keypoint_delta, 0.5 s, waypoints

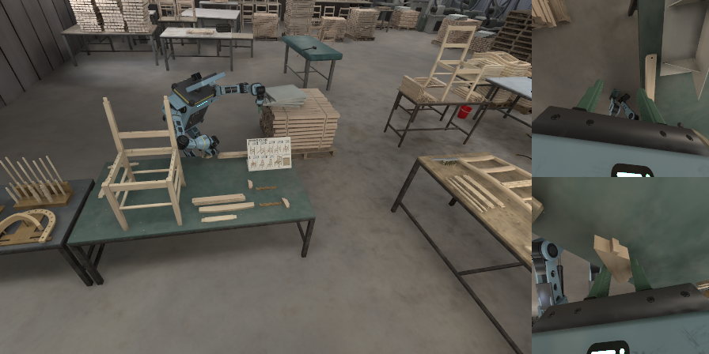R -511 1458 2048, -48 87 11, -21 0 -98, 34. L -7 1136 2383, 0 100 0, -19 0 -98, 59. Base. Camera 2130, 3 64 77, 100 -4 0

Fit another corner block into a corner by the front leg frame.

R500500500494500466508500533 L500500500 B536561371
